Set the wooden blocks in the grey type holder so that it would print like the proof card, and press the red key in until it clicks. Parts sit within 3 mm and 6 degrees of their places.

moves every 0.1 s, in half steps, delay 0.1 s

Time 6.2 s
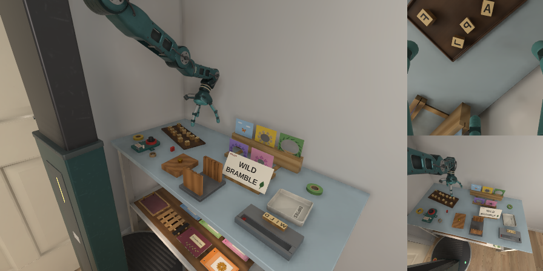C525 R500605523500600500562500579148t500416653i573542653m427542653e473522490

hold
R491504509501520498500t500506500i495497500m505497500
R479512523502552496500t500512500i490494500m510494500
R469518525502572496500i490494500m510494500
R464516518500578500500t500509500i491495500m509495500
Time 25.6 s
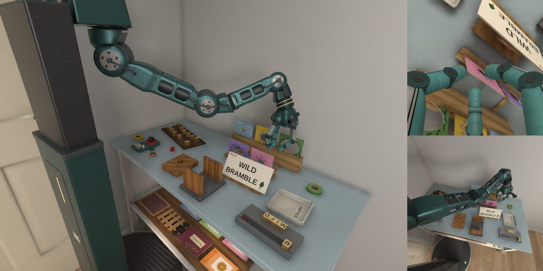C525 R570598440484599494417489555029t500478652i520512652m480511652e502560445

R442498619494486495500
R434502617495486493500
R427504613496486491500
R420506610498486490500
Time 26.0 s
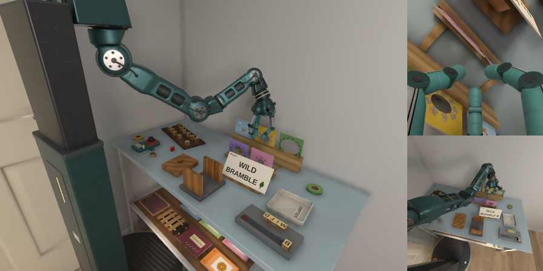C525 R556598465491599489412497547029t500478652i520512652m480511652e492571459

R414508604498486490500
R411512601499486488500
R411518601499486488500
R410524602498488490500
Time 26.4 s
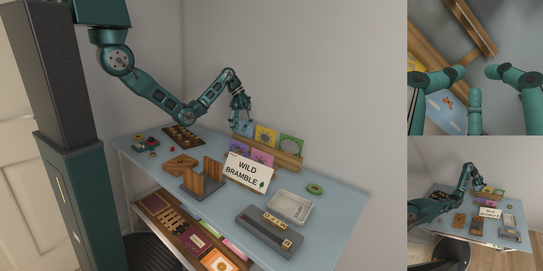C525 R538600486501599487407506537029t500478652i520512652m480511652e476581469

R410526602497488492500
R411528601498488495500
R412528599501488498500
R412526599502490501500
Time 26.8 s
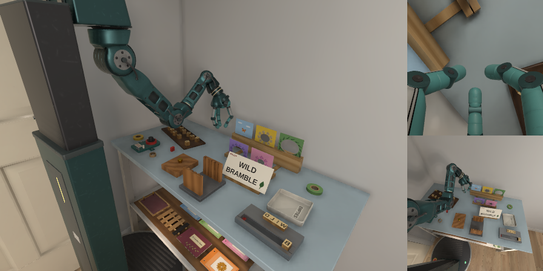C525 R519606508507599486405511529029t500478652i520512652m480511652e463585477

R408526597503490504500
R405524595504492506500
R403522590504494506500
R402520587505492507500
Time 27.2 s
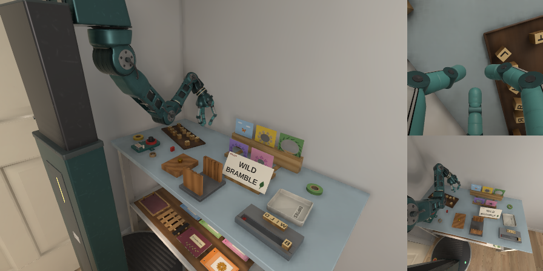C525 R500611528505599488403508523029t500478652i520512652m480511652e453584485

R399520584508492506500
R401520575510492507500
R406520567510490507500
R417522557511490505500
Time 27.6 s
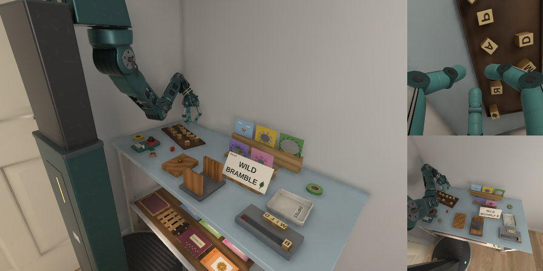C525 R476616545501600495401502516029t500478652i520512652m480511652e444582491

R430526545512490504500
R448524532510492503500
R474514516
R494504504502498501500
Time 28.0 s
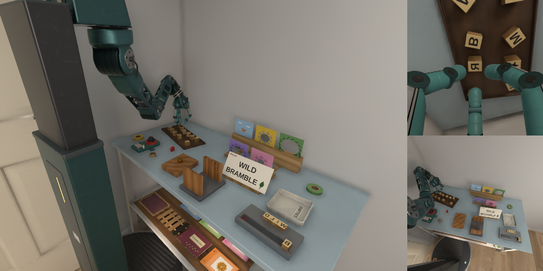C525 R467620551500600500401500512029t500478652i520512652m480511652e438583492

hold
hold
hold
R503510499
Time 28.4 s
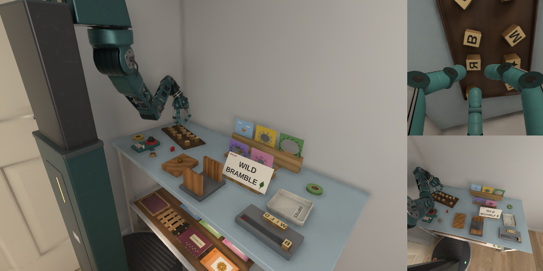C525 R468620551500600500401500511029t500478652i520512652m480511652e438583492

R505522498500498500500
R504528500
R501530498
R500526500
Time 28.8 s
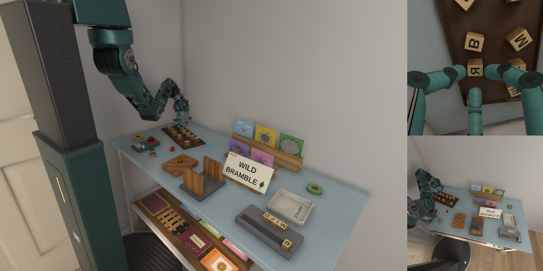C525 R468626551500600500401500511029t500478652i520512652m480511652e439584490

R498520499
R500510500
R500504500
hold
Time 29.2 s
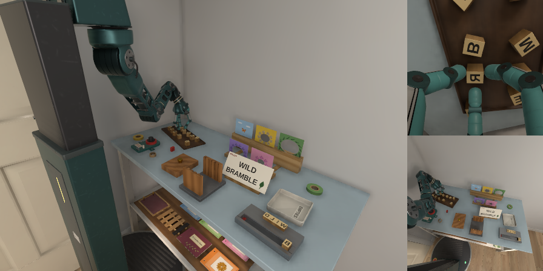C525 R468628551500600500401500511029t500478652i520512652m480511652e438585490

hold
Rt500502500i498499500m502499500
Rt500504500i496498500m504498500
Rt500504500
Rt500499500i499500500m504498500
Rt500499500m504498501
hold
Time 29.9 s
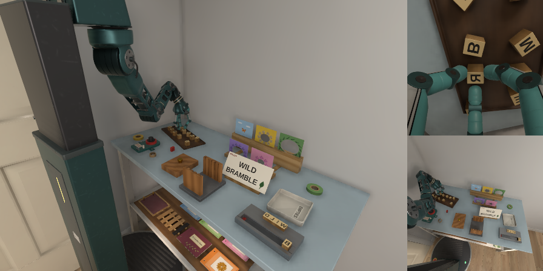C525 R468628551500600500401500511024t500479653i519511653m484509652e438585490

Rm504498500
Rm505497500
Rm505497500
Rm505497500
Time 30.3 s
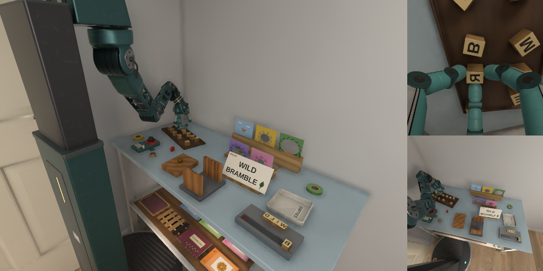C525 R468628551500600500401500511021t500478653i519511653m489506653e438585490

Ri499499500m502499499
Rt500504499i495497498m505497497
R500494500
R500466500t500504499i495497498
